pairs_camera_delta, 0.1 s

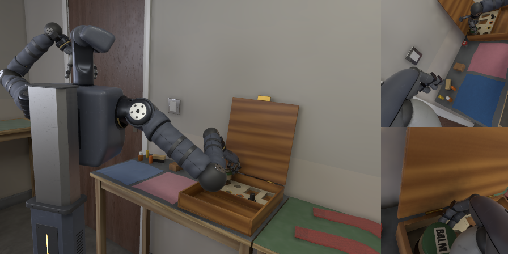R 174 211 1323, -9 91 41, 99 2 16, 51, tips 15 8 124, 24 75 126, 6 75 125, -10 43 56, -22 42 51. L -505 -235 1286, -2 98 20, -97 3 -26, 96, tips 15 12 123, 21 -106 124, 4 -106 125, -13 -107 122, -28 -104 102. Base. Camera 564, 6 -97 -22

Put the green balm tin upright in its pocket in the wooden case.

R: position x=-1 y=+10 z=+3 grip=-15 thumb thumb_x=+0 thumb_y=+13 thumb_z=+0 index index_x=+0 index_y=-6 index_z=-1 middle middle_x=+0 middle_y=-7 middle_z=-1 ring ring_x=-1 ring_y=+0 ring_z=+1 little little_x=+1 little_y=-1 little_z=+1 | L: position x=+0 y=+0 z=+0
